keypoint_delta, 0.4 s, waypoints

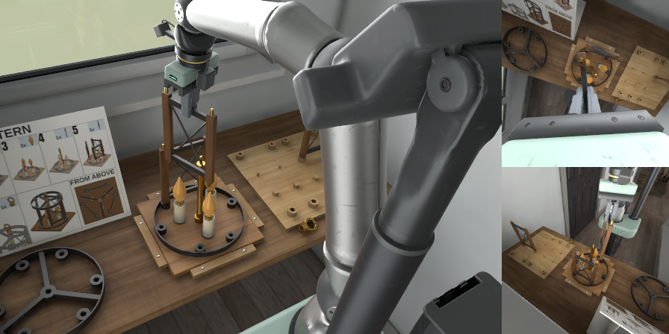R -76 558 785, -6 100 6, 56 -1 83, 8. Camera 1719, 6 67 74, 100 -10 0

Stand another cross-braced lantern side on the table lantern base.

R486640455504499504492500493
